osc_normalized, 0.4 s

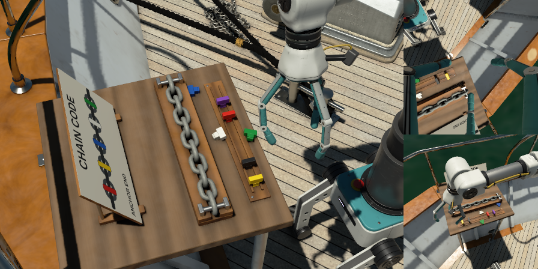R 488 150 1077, 2 29 -96, 81 56 19, 95, tips 0 -53 200, 47 27 200, -47 27 200. Base. Camera 882 696 1928, -20 -58 -79, -94 35 -1

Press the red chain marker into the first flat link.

[0.046, -0.354, -0.248, 0.228, 0.277, -0.659, 0.33, 0.000, 0.103, 0.000, -0.084, -0.048, 0.000, 0.084, -0.048, 0.000, 0.000, 0.000, 0.000]
